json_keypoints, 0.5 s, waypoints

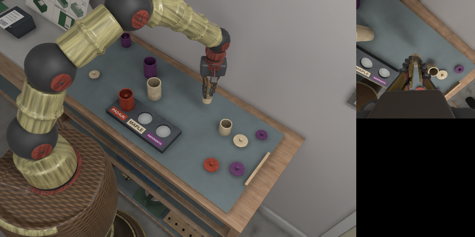R 546 -392 174, 0 1 -100, 27 -96 -1, 11. Base. Camera -311 -482 1232, 55 13 -83, 28 -96 3
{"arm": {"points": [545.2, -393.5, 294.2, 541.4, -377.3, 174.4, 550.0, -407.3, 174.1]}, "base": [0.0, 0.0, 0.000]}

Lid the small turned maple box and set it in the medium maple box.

{"arm": {"points": [486.0, -494.8, 277.7, 482.9, -485.0, 157.7, 488.2, -504.3, 157.6]}, "base": [0.0, 0.1, 0.000]}
